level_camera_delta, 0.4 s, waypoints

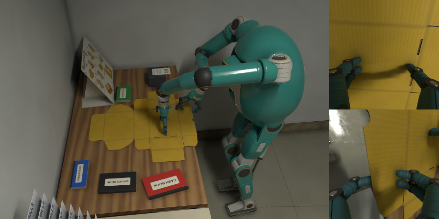R 94 1244 1561, -47 88 -4, -88 -47 -6, 48, tips 0 -33 129, 12 32 130, -12 32 130. L -33 1219 1404, 0 100 1, 8 1 -100, 101, tips 0 59 146, 12 -59 147, -12 -58 146. Base. Camera 1238, -2 62 78, 100 3 0

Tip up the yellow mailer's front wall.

R479469498500499500501t500499502i500501500m500500500 L501515500499500500485t500494501i500502501m500499500 B501500500
